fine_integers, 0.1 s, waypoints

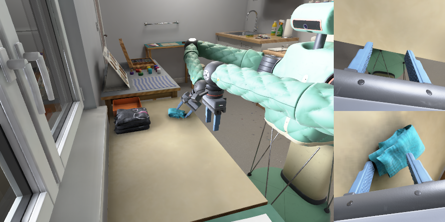R 607 -284 33, 40 -41 -82, 57 -58 57, 60. L 603 94 162, 0 0 -100, 0 -100 0, 60. Base. Camera 937 738 577, -20 -87 -45, -97 24 -4
60704,-28408,3334,23685,9688,3066,6028,60315,9413,16154,31408,-58,68,5973,0,0,0

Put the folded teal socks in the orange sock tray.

61076,-28667,3332,23677,9691,3074,6028,60306,9384,16187,31412,-58,67,5973,14,68,-1
